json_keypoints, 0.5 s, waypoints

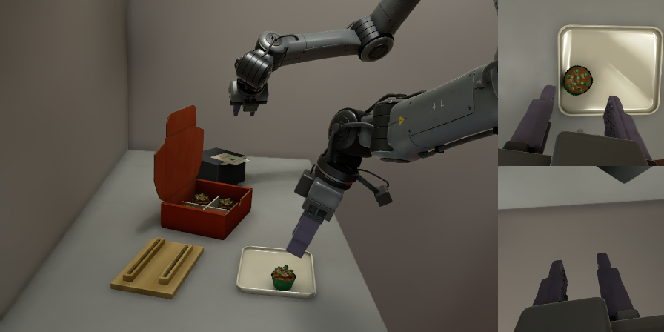R 500 -305 194, 33 -71 -62, 89 46 -6, 34. L 215 224 96, 34 2 -94, 8 -100 0, 54. Base. Camera 71 1015 475, 28 -91 -30, -95 -31 6
{"right": {"points": [461.0, -219.4, 268.7, 476.0, -317.1, 195.4, 524.0, -292.1, 192.0]}, "left": {"points": [173.6, 221.5, 208.6, 217.6, 187.5, 96.1, 211.9, 261.2, 95.8]}, "base": [0.0, 0.0, 0.000]}

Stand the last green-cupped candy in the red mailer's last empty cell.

{"right": {"points": [461.4, -220.1, 269.1, 476.4, -317.9, 195.9, 524.4, -292.9, 192.5]}, "left": {"points": [173.3, 226.3, 203.0, 217.5, 192.6, 90.4, 211.3, 266.3, 90.2]}, "base": [0.1, -0.2, 0.000]}
